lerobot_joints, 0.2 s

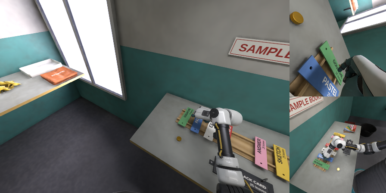R joints 26 15 89 38 -73 -74, 601 -275 71, 48 -21 -85, 42 91 1, 47, tips 15 5 124, 15 89 126, 6 44 74, -10 40 66, -21 39 60. Torso joints 409. Base. Camera 80 8 662, 76 11 -64, 14 -99 0
{"j1.pos": 26.0, "j2.pos": 14.9, "j3.pos": 89.4, "j4.pos": 38.1, "j5.pos": -73.2, "j6.pos": -73.9, "grip.pos": 49, "thumb_x.pos": 14.7, "thumb_y.pos": 4.8, "thumb_z.pos": 124.2, "index_x.pos": 14.8, "index_y.pos": 89.1, "index_z.pos": 125.5, "middle_x.pos": 6.0, "middle_y.pos": 43.9, "middle_z.pos": 74.2, "ring_x.pos": -10.2, "ring_y.pos": 40.0, "ring_z.pos": 66.1, "little_x.pos": -21.4, "little_y.pos": 39.3, "little_z.pos": 59.6, "t1.pos": 409.1, "forward.pos": 0.0, "left.pos": 0.0, "turn_left.pos": 0.0}

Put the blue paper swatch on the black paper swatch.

{"j1.pos": 26.0, "j2.pos": 14.7, "j3.pos": 89.0, "j4.pos": 38.0, "j5.pos": -72.8, "j6.pos": -74.1, "grip.pos": 47, "thumb_x.pos": 14.7, "thumb_y.pos": 7.4, "thumb_z.pos": 124.2, "index_x.pos": 14.8, "index_y.pos": 87.0, "index_z.pos": 125.6, "middle_x.pos": 6.0, "middle_y.pos": 44.0, "middle_z.pos": 73.8, "ring_x.pos": -10.2, "ring_y.pos": 39.9, "ring_z.pos": 66.1, "little_x.pos": -21.6, "little_y.pos": 38.8, "little_z.pos": 59.3, "t1.pos": 409.1, "forward.pos": 0.0, "left.pos": -0.1, "turn_left.pos": 0.0}
